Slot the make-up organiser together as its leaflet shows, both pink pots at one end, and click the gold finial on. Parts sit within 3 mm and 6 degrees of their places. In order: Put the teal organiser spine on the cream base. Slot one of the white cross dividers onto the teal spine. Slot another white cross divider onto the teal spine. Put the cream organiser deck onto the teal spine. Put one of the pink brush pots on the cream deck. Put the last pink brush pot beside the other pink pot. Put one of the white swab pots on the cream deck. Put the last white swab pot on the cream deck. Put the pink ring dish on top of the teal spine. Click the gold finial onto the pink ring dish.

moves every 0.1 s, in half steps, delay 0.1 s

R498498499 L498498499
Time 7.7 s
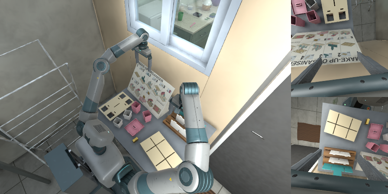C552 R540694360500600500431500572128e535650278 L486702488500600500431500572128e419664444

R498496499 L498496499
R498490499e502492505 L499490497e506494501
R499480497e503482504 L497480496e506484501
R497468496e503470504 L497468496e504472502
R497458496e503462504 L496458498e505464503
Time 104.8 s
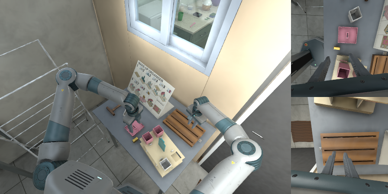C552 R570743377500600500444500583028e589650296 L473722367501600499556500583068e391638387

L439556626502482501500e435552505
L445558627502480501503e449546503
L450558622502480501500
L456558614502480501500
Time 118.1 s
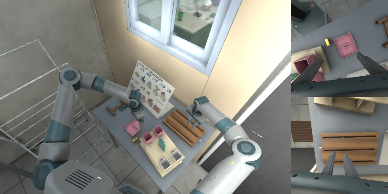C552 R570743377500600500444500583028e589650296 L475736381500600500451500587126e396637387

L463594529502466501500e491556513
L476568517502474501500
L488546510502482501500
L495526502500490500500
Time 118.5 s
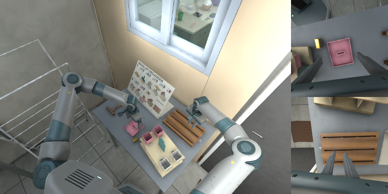C552 R570743377500600500444500583028e589650296 L469754386500600500434500575126e393647389

L498510499501494498500
hold
hold
hold
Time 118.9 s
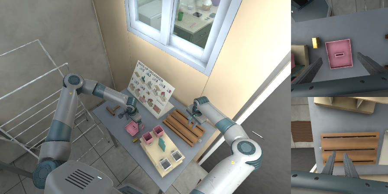C552 R570743377500600500444500583028e589650296 L468757387500600500431500572126e393649390

L498512499
L498528499
L499546497
L499552497
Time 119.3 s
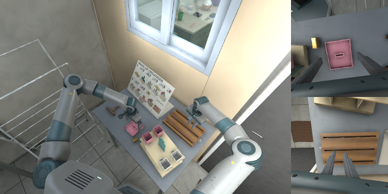C552 R570743377500600500444500583028e588650297 L468759387500600500431500572126e393651390

L499546497
L498532499
L498516499
hold
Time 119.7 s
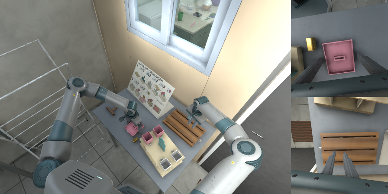C552 R570743377500600500444500583028e588650297 L468767387500600500431500572126e395656391

hold
L499498497500500500460
L499498497500500500460
L499498497500500500460
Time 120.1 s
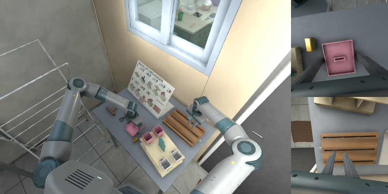C552 R570743377500600500444500583028e589650296 L468768387500600500431500572111e395657391

L498498499500500500490
L498498499500500500490
L498498499500500500490
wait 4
L499482497e505486498
L502462496
L510424489500502500500
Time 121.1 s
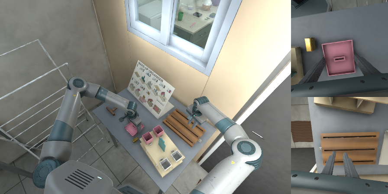C552 R570743377500600500444500583028e588650297 L468768387500600500431500572099e395656391

L517394479500504500500
L530370468500506500500e513424484
L538360456499506502500
L546356449499506502500
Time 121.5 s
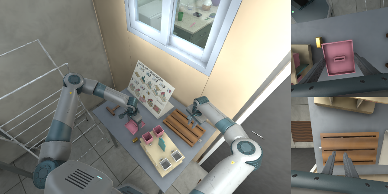C552 R570743377500600500444500583028e589650296 L471752384501600500432500573099e394646389

L550356445
L554362442500504500500e541422471
L559370436500506500500e552424468
L569384425500508500500e567430464
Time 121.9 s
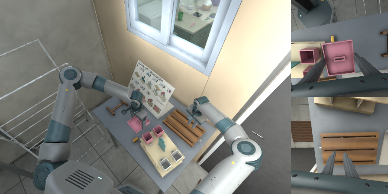C552 R571743377500600500444500583028e588650297 L480727375500600500434500575099e400631385

L582398413500508500500e581442463
L589410404500508500500e594450460
L595422400500508500500e600458456
L594450397498508499500e607472456
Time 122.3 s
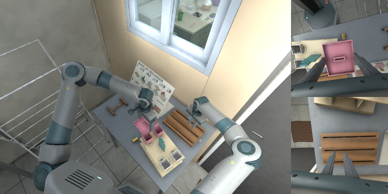C552 R570743377500600500444500583028e588650297 L493708361500600501438499578099e413619378

L593480399498508499500e609488456
L583508412498510499500
L566524426
L541530454499506497500
